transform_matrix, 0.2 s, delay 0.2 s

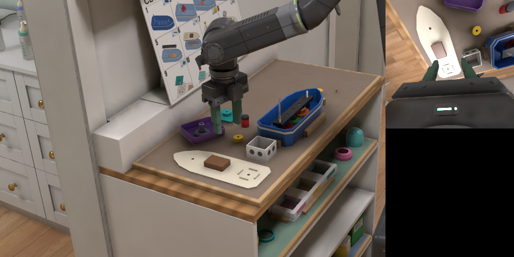R 544 48 127, 0 0 -100, -38 -92 0, 54. Base. Camera -49 1303 857, 43 -77 -47, -89 -44 -8
matrix: 0.924 -0.382 0.000 0.544 -0.382 -0.924 -0.003 0.048 0.001 0.003 -1.000 0.127; gripper: 0.054
base: 0.000 0.000 0.000

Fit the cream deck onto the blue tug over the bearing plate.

matrix: 0.989 -0.150 -0.002 0.556 -0.150 -0.989 -0.001 0.081 -0.002 0.001 -1.000 0.068
